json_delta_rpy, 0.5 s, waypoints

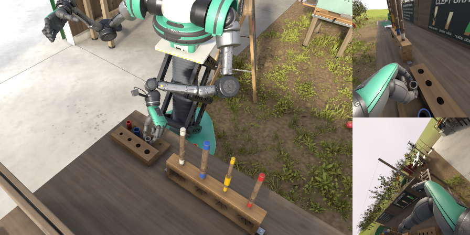R 489 -270 424, 35 94 4, 93 -34 -10, 96, tips 15 -12 123, 21 106 124, 4 106 125, -13 107 122, -28 104 102. L 553 121 49, 54 -15 -83, -27 -96 0, 12, tips 15 -28 124, 15 -66 125, 7 -44 74, -10 -40 66, -21 -39 59. Base. Camera 1144 567 953, -61 -32 -73, -47 88 0

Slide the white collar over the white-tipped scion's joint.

{"right": {"position": {"x": 0.0, "y": 0.0, "z": -0.1}}, "left": {"position": {"x": 0.3, "y": 0.1, "z": 0.1}, "grip": 0.00, "thumb": {"thumb_x": 1.0, "thumb_y": -14.6, "thumb_z": -3.9}, "index": {"index_x": 1.9, "index_y": 13.4, "index_z": -3.9}, "middle": {"middle_x": 0.0, "middle_y": 0.0, "middle_z": -2.5}, "ring": {"ring_x": 0.0, "ring_y": 0.0, "ring_z": -2.5}, "little": {"little_x": 0.5, "little_y": 0.0, "little_z": -3.1}}}
